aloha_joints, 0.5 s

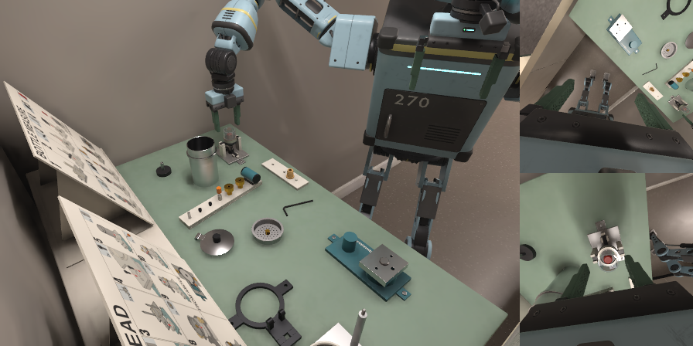R joints 39 128 -53 116 117 -51 116, 250 -589 118, 0 0 -100, -83 55 0, 64. L joints 135 4 -70 75 -71 115 -101, 432 -15 400, 0 0 -100, 0 -100 0, 110. Torso joints 450. Camera 1119 -110 666, -73 -31 -61, -37 93 -3
[2.348, 0.073, -1.228, 1.308, -1.241, 2.010, -1.761, 1.00, 0.685, 2.233, -0.932, 2.016, 2.036, -0.892, 2.022, 0.58, 0.450]

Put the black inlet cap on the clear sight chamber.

[2.348, 0.074, -1.228, 1.309, -1.241, 2.010, -1.761, 1.00, 0.732, 2.022, -0.842, 1.636, 2.008, -1.141, 1.322, 0.58, 0.450]
